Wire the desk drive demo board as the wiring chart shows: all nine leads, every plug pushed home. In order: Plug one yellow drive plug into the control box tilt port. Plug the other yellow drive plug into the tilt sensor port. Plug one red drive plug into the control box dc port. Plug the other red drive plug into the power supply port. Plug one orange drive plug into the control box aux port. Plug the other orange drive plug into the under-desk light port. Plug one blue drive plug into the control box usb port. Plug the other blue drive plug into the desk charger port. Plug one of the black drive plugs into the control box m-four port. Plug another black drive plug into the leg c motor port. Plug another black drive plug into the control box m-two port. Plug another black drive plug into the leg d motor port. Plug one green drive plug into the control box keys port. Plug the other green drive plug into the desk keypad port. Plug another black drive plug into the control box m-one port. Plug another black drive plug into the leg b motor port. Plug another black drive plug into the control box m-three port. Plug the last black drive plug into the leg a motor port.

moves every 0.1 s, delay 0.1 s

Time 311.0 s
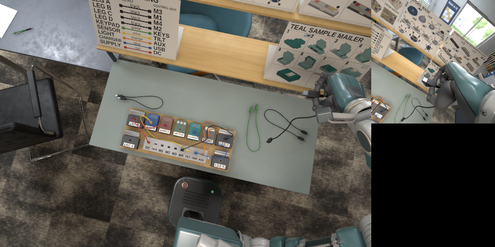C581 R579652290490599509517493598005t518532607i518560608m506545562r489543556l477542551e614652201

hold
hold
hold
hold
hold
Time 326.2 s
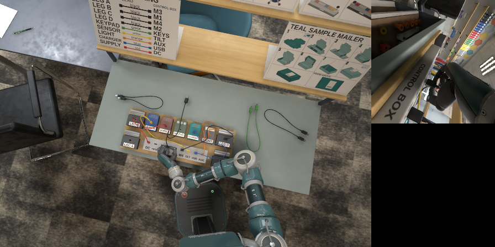C581 R472807269519537591402504519005t518532607i518560608m507543567r490540559l479540554e558756244

Rm500501498r500501498l500501498
R500501499
R501503498
R502505498m500501499r499501499l500501499
R502506498
R502508498
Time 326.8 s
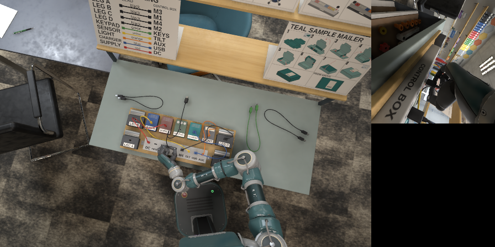C581 R472807269518537591402503518005t518532607i518560608m507545564r490542557l478541551e559756244

R502509498
R503510498
R503510498
R503511497
R503510497
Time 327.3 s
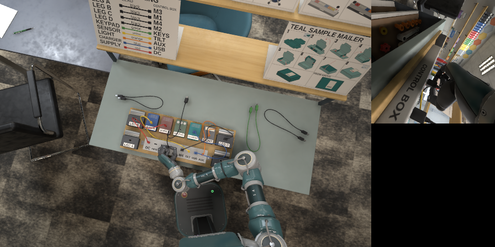C581 R472808269518537591402503518005t516533607i518561608m507545563r490542556l478542551e559757243

R503510497
R503511496
R503511496
R504512496e500501500
R504513496
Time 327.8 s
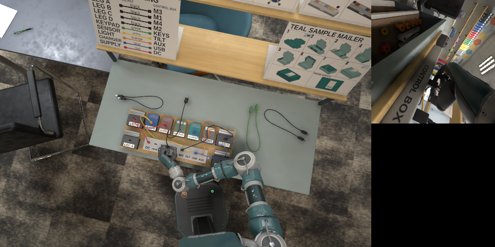C581 R472809269518536591402502519005t514533606i518561609m507545563r490542556l478542551e559757243

R504513496
R504512496
hold
hold
R501504497500500499500t507520487i505478485r500501500
